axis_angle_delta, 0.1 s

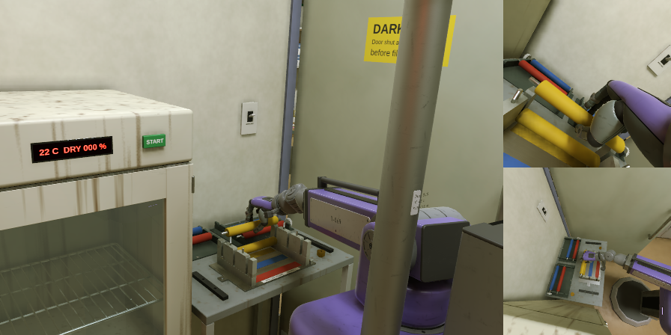R 698 -37 112, 39 8 -92, 90 18 40, 22, tips 15 25 122, 23 63 123, 6 62 122, -8 29 65, -17 31 57. Base. Camera -418 602 652, 84 -47 -26, -48 -88 5

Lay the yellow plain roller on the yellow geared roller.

position: -0.1 -0.2 -0.3; rotation: -0.66 0.63 -0.41 0.3; gripper: 0.7; thumb: 0.1 2.1 -0.6; index: -0.1 -1.0 -0.3; middle: 0.0 -1.0 -0.4; ring: -0.1 0.0 -0.1; little: 0.1 0.0 0.1
base: 0.0 0.0 0.0
